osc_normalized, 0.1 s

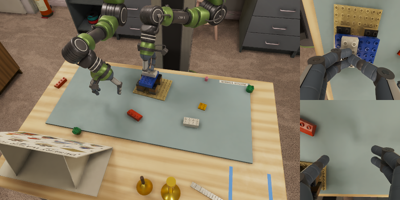R 538 -171 96, 0 0 -100, 12 -99 0, 78, tips 0 -48 145, 12 47 146, -12 47 146. L 393 -21 115, 0 0 -100, 99 -11 0, 0, tips 0 5 141, 12 -5 144, -12 -4 144. Base. Camera 1065 198 816, -57 -20 -80, -24 97 -6

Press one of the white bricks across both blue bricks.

[-0.002, 0.002, 0.002, 0.000, 0.000, 0.000, -0.25, 0.000, 0.000, 0.000, 0.000, 0.000, 0.000, 0.000, 0.000, 0.000, -0.001, 0.002, -0.016, 0.000, 0.000, 0.000, 0.90, 0.000, 0.007, 0.003, 0.000, -0.006, 0.000, 0.000, 0.000, 0.000, 0.000, 0.000, 0.000]
